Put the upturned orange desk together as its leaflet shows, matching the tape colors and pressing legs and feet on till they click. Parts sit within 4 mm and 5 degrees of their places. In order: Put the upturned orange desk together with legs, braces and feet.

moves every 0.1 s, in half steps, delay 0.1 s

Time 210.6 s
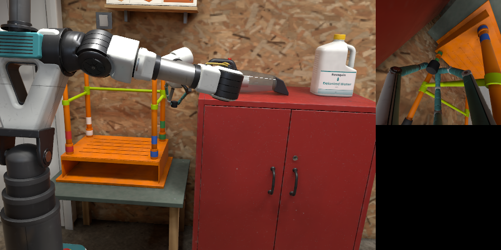C516 R479581621482577561405501470016t500463701i503500697m497500696e526538493

R467354458499468497500
R468354456498466499500
R466358456498466499500
R465366451498464499500
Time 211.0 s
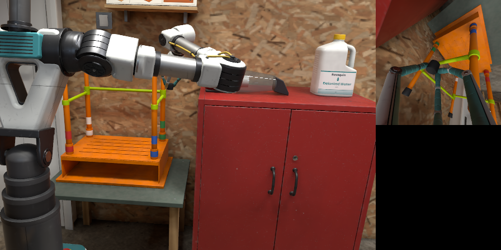C516 R474559614473578556411502455016t500463701i503500697m497500696e528531493

R465378447498462499500
R461398439496458499500
R459418430494456498500
R458440428494456498500
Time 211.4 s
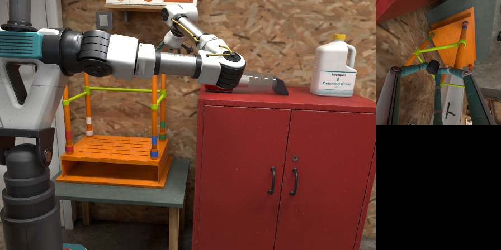C516 R468541606463579549422502438016t500463701i503500697m497500696e527528496

R462458433494460498500
R472486451496472499500
R482508471496482499500
R490516486
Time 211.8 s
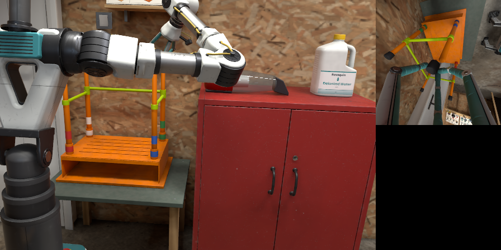C516 R462535595455580539436501423016t500463701i503500697m497500696e527526497

hold
hold
hold
hold
hold
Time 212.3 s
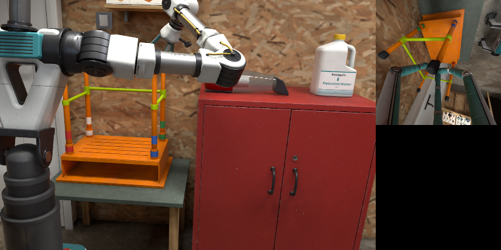C516 R461538594454581537438500422016t500463701i503500697m497500696e527526497

hold
R495498496
R491500495501500498500
R490502493499500497500
R488504492499500496500
R488506492
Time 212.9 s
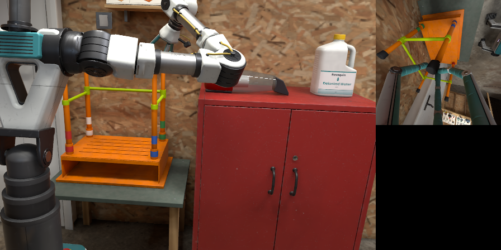C516 R461538594455581537438500422016t500463701i503500697m497500696e527526496

R491510495499500497500
R495512496
R496512499
R496512499
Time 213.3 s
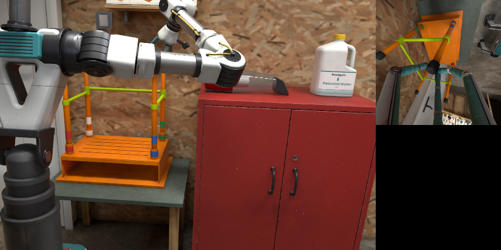C516 R460540593456582536438501422016t500463701i503500697m497500696e527527496

R496512499
R499514497
R499514497
R499512497
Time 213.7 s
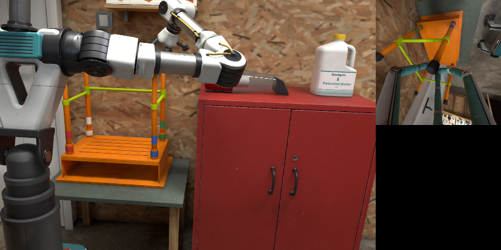C516 R460543593456582536438501422016t500463701i503500697m497500696e528527495

R496512499
R496512499
R496514499
R499514497
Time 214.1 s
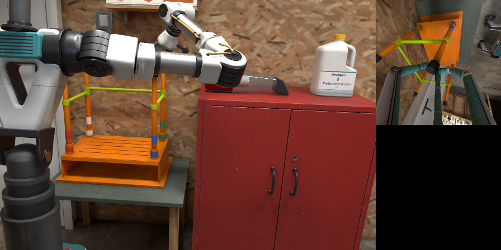C516 R460545593456582536438501422016t500463701i503500697m497500696e528527494

R499514497
R499514497
R499516497
R499520497
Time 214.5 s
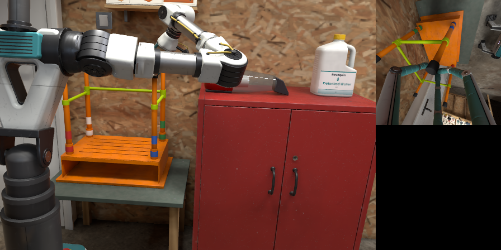C516 R460546593456582537438501422016t500463701i503500696m497500696e528526492

R498498499500500500500
R498496499498500499500
Ri498501502m506503500
Ri497502502m508504500
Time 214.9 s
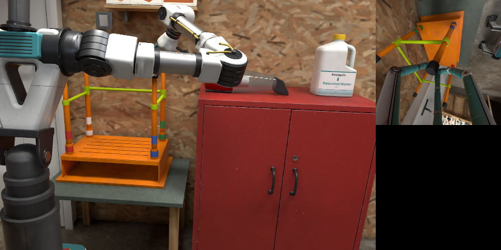C516 R459547593456582537438502422015t500463701i502500696m497499696e528526492

Ri495500501m510503498
R495498494i494496498m509497497
Ri495494497m505495497
R494496492498500499500i496494496m503495497
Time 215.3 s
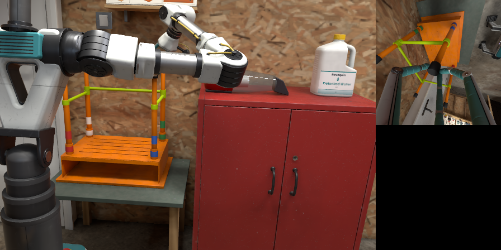C516 R460546594456582537438502422018t500467701i504506700m497506698e528526493

hold
R494494492m504495498
R494492492m504495498
Ri495495498
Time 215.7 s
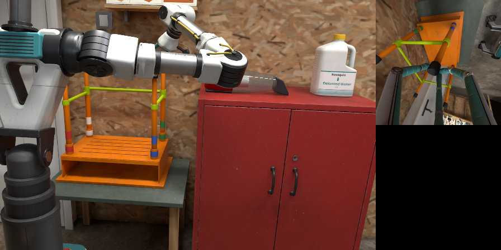C516 R460546594456582537438501422018t500467701i505505698m496505698e528527493

hold
hold
Rt500483500i508502501m491503501
Rt500482500
Rt500480500i507503501
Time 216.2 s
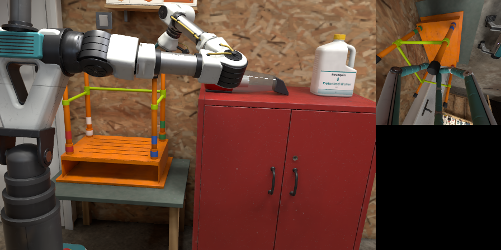C516 R460546593456582536438501422027t500460701i508505699m492505698e528527493

Rt500489499
Rt500500498
Rt500506499
Rt500507499
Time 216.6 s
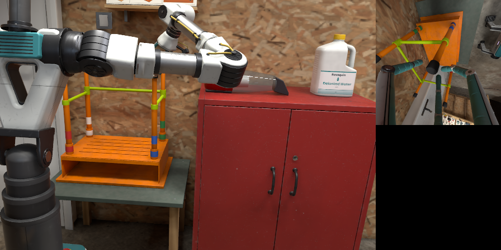C516 R460546593456582536438501422042t500447700i513508699m487508699e528527493

Rt500504500
Rt500502500
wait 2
R501486496t500497500i531518500m469517500
R504474493t500491500i536520500m464520500
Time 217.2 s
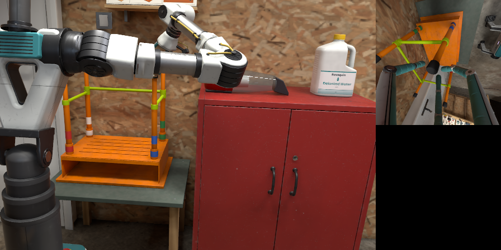C516 R460546593456582536438501422040t500453699i514508700m486508699e528527493

R510452488t500486500i534519499m466519500
R513432485t500484500i521512499m479512499
R518410483t500483500i516510500m484510500
R519392481t500483500i515509500m485509500
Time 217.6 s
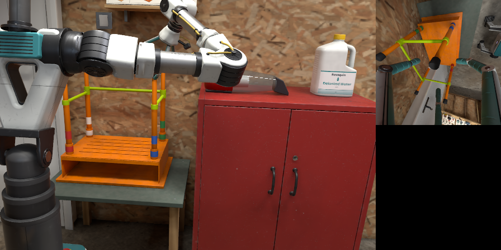C516 R462539592456582537438501422115t500435700i555532700m445532700e528526494

R519386479t500483500i515509500m485509500
R517390480t500484500i515508500m485508500
R514406483t500484500i515508500m485508500
R509426486t500489500i510506500m490506500
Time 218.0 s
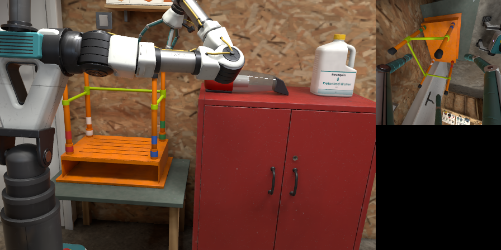C516 R465522589456582537438501422162t500412700i576544700m424544700e527524501

R505454491m495503500
R502474494i501501500
hold
hold
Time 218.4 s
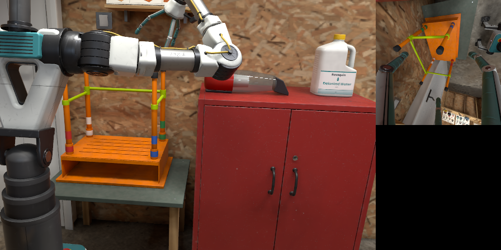C516 R466515588456582536438501422175t500404700i583548700m416548700e525523506

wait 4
R494498498
hold
hold
hold
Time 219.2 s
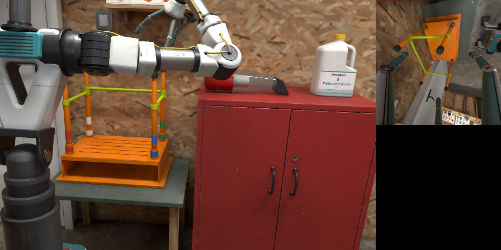C516 R466515588456582536438501422175t500404700i583548700m416548700e525522506

hold
hold
hold
hold
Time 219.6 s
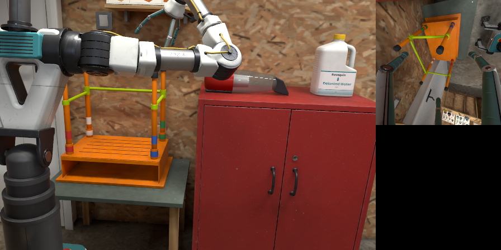C516 R466515588456582536438501422175t500404700i583548700m416548700e525522506

hold
hold
hold
hold
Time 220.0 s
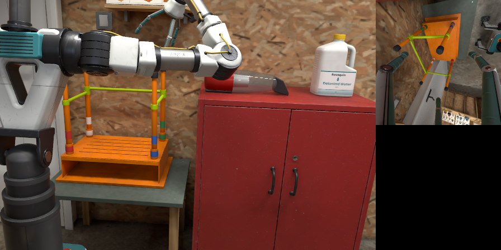C516 R466515588456582536438501422175t500404700i583548700m416548700e525522506

done
